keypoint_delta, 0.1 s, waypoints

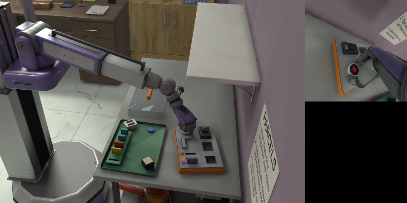R 162 948 1059, -1 100 0, 76 0 -65, 20, tips 17 17 122, 16 71 123, 7 33 70, -8 28 65, -17 31 57. Base. Camera 997, 0 59 80, 100 0 0

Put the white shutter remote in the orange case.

R500500499497500505504500499t500496500i500504500m500500500r500500500l500500501
